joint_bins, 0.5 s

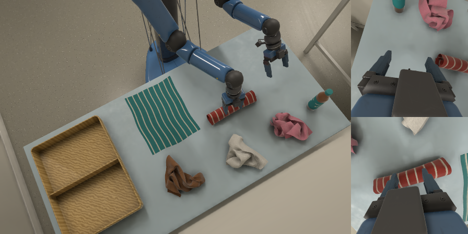R joints -21 34 67 -5 -88 29, 650 -18 83, 24 -1 -97, -14 -99 -3, 66. L joints 8 5 107 4 -74 -3, 591 274 109, 61 2 -79, 8 -100 3, 94. Torso joints 694. Base. Camera 934 -429 1318, -29 11 -95, 48 88 -4

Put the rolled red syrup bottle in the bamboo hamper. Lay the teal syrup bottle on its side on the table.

127 134 120 127 119 190 195 134 145 99 131 157 122 254 128 128 128 128
